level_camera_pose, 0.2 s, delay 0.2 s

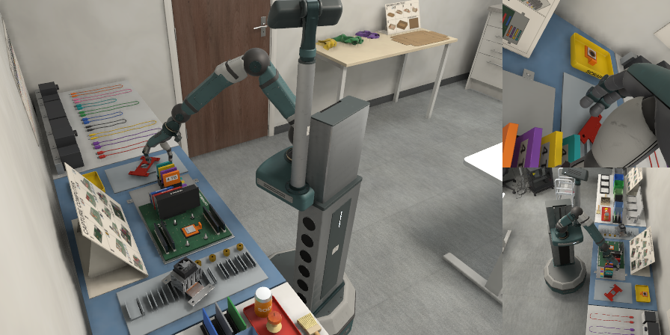R -386 909 1385, 1 100 5, -100 1 -1, 71, tips 15 4 124, 24 89 125, 6 90 125. Base. Camera 1064, 0 57 82, 100 1 0
R403727596501600505400501499071t500500500i500500500m500500500 B500500500

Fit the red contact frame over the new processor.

R389728618501600506400501510071i500501500
